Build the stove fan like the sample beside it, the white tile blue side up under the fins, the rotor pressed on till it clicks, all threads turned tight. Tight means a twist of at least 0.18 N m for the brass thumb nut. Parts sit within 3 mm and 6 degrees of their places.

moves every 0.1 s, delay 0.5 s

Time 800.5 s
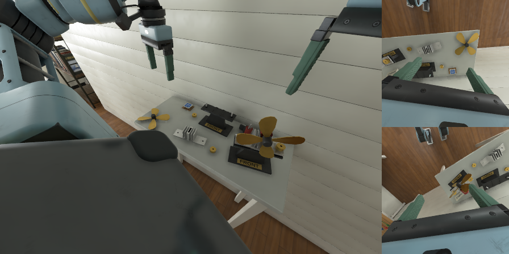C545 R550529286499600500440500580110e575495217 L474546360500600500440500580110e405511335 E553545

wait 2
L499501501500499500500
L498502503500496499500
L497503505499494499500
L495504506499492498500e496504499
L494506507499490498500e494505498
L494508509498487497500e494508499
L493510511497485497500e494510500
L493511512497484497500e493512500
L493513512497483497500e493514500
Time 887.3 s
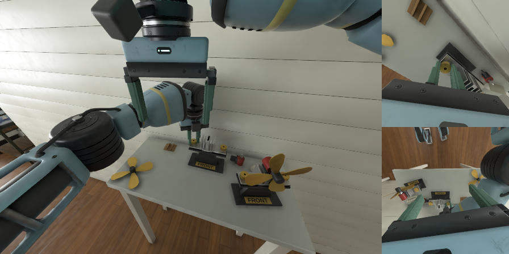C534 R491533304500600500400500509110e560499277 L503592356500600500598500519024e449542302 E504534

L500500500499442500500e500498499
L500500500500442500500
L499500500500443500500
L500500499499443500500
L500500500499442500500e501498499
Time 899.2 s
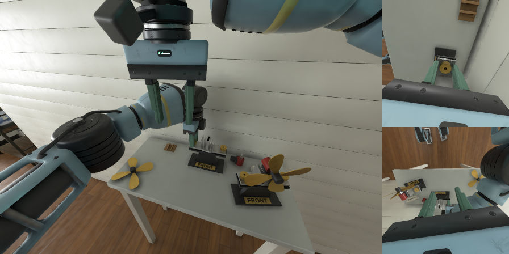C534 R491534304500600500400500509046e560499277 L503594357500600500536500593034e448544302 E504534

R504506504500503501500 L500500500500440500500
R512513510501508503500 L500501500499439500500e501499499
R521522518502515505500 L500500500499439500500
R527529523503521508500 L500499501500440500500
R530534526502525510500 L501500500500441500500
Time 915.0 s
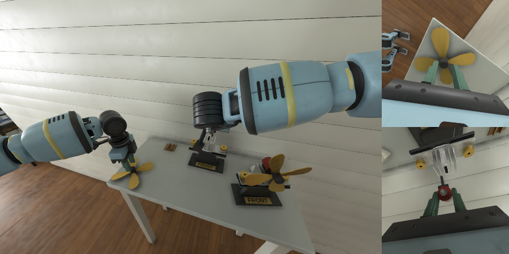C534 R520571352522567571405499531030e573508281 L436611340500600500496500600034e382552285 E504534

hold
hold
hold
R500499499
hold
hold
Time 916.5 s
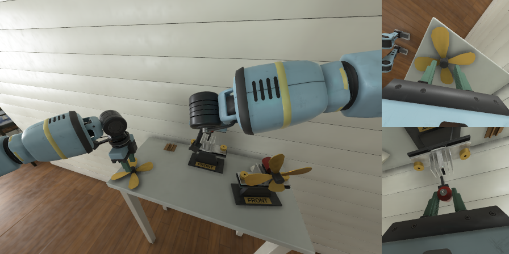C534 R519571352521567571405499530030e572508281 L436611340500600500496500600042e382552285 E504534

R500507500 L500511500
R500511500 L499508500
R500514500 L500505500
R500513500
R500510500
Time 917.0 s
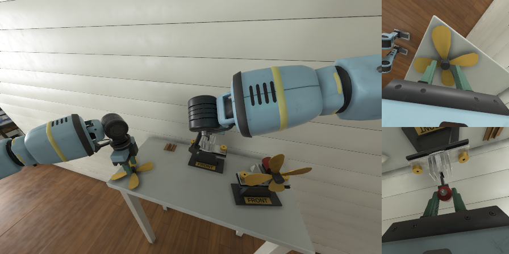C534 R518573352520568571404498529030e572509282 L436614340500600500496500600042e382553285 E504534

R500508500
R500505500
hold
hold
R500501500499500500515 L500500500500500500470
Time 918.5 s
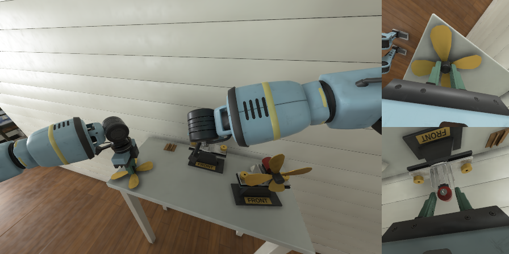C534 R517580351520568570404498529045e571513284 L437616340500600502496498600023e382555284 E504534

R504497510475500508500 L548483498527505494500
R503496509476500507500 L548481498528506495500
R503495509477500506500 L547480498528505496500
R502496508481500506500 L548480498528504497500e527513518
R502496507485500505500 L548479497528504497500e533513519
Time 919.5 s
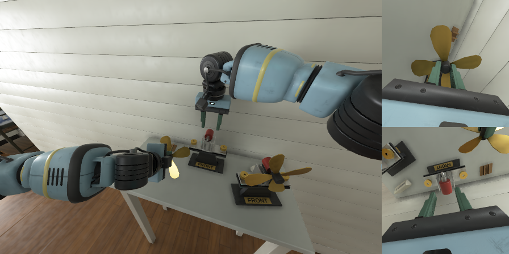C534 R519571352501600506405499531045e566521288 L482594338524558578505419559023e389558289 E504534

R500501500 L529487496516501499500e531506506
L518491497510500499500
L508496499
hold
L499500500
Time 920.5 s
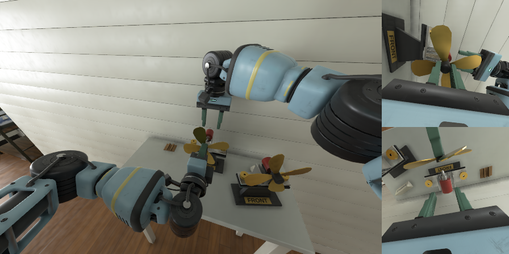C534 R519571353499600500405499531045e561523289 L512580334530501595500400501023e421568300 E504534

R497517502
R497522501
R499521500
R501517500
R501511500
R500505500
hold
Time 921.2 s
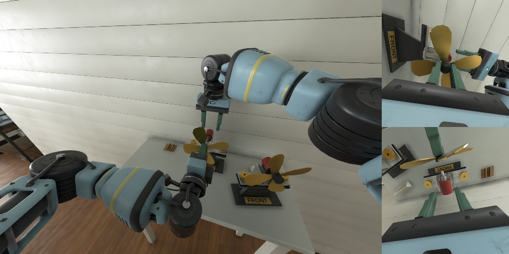C534 R519573353500600500405500531045e560525289 L512580334530501595500400501023e421568300 E504534

hold
hold
hold
hold
hold
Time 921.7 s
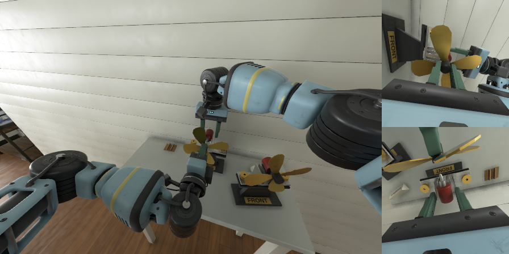C534 R518582353500600500405500531045e562528290 L512580334530501595500400501023e421568300 E504534

R500500500500500500474 L503498506501501500500
L506496512501502500500
L506496511
L503498507
L502499505
L501500505
L502500505
L501500504
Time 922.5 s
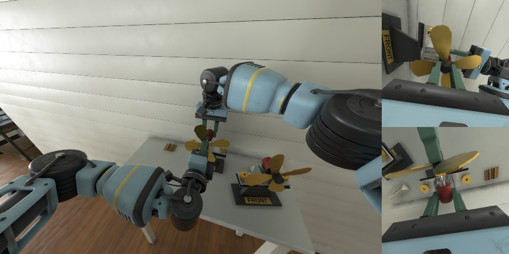C534 R518582353500600500405500530031e562528290 L513579337531500595500400500023e421567300 E504534

L501500502
hold
L500500500
hold
hold
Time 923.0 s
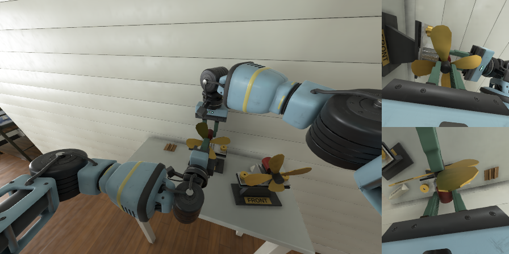C534 R518582353500600500405500531031e562528290 L515578340531500595500400500023e422567300 E504534

L501500503
L502500506
R499500499 L502500507
R499500497 L502500507
R498501496 L502500507e502496501
R498501494 L503500509
R497501493 L503499511
R496501492 L502499513
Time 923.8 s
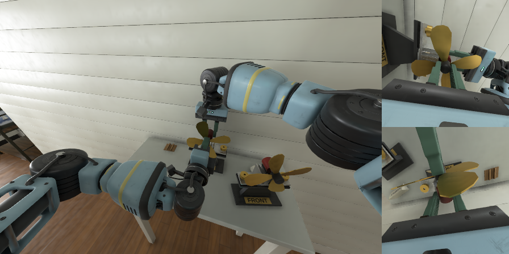C534 R518582353500600500405500531031e562528290 L515578341531500595500400500023e422567300 E504534

R494501491 L502499514
R493501490 L502499515
R493501489
hold
hold
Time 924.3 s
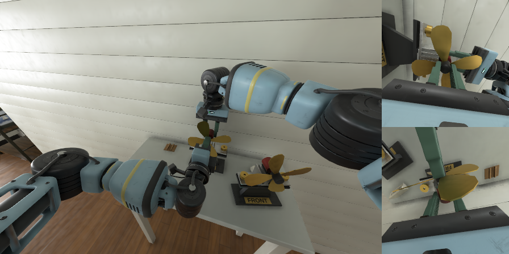C534 R519582354500600502405500531031e564528290 L516579343532500595500400500023e423566300 E504534

R494501492 L500499510
R495501495 L499499507
R496501498 L498499504
R497501500 L498499500
L498500499
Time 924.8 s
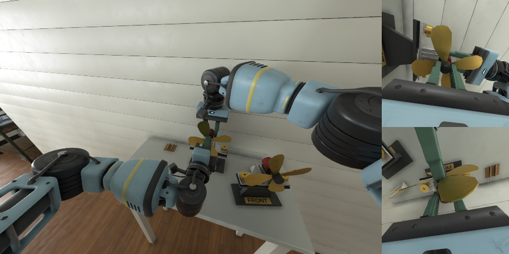C534 R519581354501600503405500532031e564527290 L517579343532500595500400500023e423566300 E504534

R499501500
L499500499
hold
hold
R499500500499499501515 L499500499501500500519
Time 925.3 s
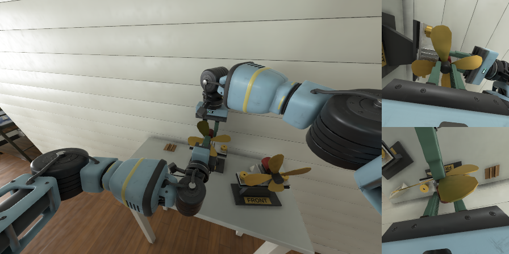C534 R519582354500600501405500531031e562528290 L516579343531501595500400501023e422566300 E504534

hold
hold
R500498500500500500500 L500500498
R501487500 L497500488
R504475500 L492500476e495501499
R517467498 L488500464e494502499
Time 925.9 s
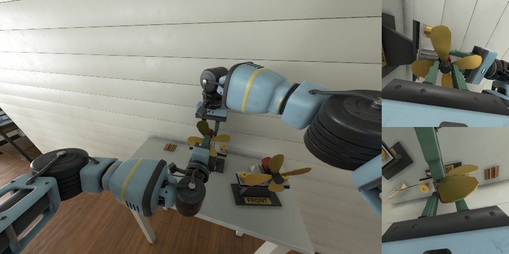C534 R518582354500600500405500531043e561529290 L516579343531500595500400500038e422567300 E504534

R532465497 L487500459e495505498
R542468496 L489500464e498506498
R541474496 L492500473
R533481497 L496501485
R523486498
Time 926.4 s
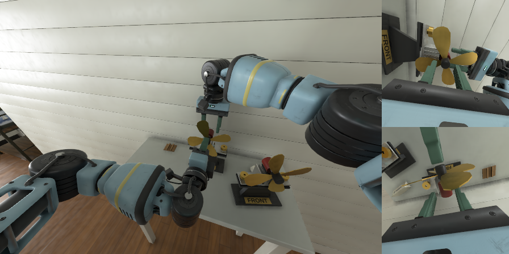C534 R520575354500600500405500530046e561526289 L513578336531500595500400500042e421567300 E504534

R512492499e506493496
R504498500
hold
hold
hold
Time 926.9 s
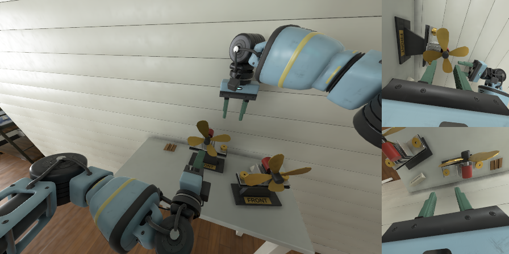C534 R539560352500600500405500530046e574518286 L509578322531500595500400500042e420570299 E504534

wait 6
L499500500
hold
L500500500
hold
hold
hold
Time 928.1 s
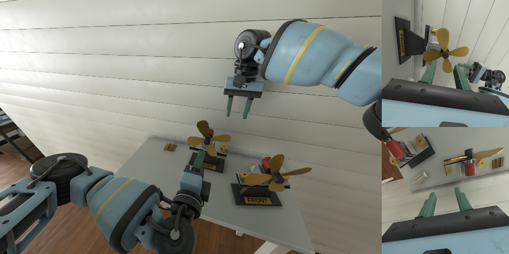C534 R541559352500600500405500530046e576517285 L509578322531500595500400500042e420570299 E504534

hold
hold
hold
hold
hold
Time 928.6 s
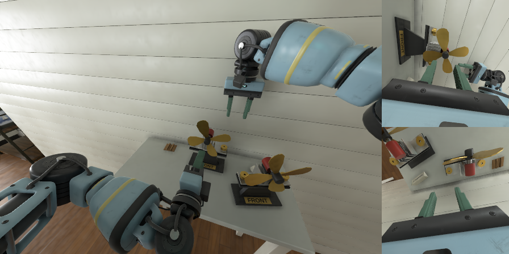C534 R541559352500600500405500530046e576517285 L509578322531500595500400500042e420570299 E504534

done
